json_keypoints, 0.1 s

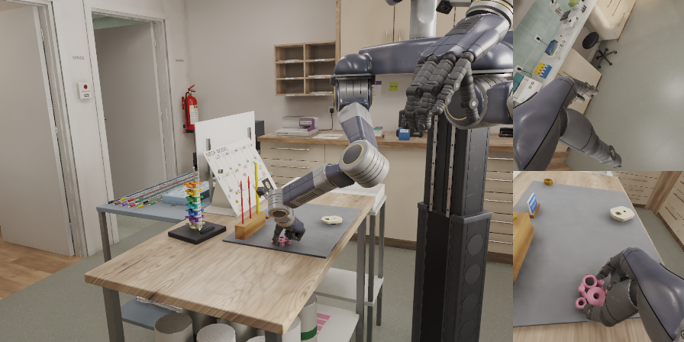R 253 -354 25, 14 -43 -89, -95 -30 0, 25, tips 15 17 124, 16 72 125, 6 44 72, -10 40 64, -21 39 58. L 363 380 499, 0 0 -100, -100 0 0, 96, tips 15 12 123, 21 -106 124, 4 -106 125, -13 -107 122, -28 -104 102. Base. Camera 831 805 565, -38 -90 -23, -92 40 -4
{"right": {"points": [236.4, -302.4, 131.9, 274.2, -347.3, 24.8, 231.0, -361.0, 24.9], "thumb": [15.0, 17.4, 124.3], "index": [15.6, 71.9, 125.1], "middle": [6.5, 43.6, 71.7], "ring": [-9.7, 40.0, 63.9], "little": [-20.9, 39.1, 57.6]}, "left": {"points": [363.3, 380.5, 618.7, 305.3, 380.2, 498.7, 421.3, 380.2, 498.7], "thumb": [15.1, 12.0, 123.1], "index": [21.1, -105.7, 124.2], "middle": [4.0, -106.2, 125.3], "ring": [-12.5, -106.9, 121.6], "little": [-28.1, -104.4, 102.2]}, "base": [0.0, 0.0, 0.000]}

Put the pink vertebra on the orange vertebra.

{"right": {"points": [236.6, -302.8, 150.3, 267.2, -350.0, 43.2, 238.5, -359.1, 43.3], "thumb": [16.0, 30.4, 122.4], "index": [16.4, 61.6, 123.1], "middle": [6.5, 43.6, 68.7], "ring": [-9.7, 40.0, 61.0], "little": [-20.5, 39.3, 56.5]}, "left": {"points": [363.0, 380.6, 618.7, 305.2, 380.3, 498.7, 421.2, 380.4, 498.8]}, "base": [0.0, -0.1, 0.000]}
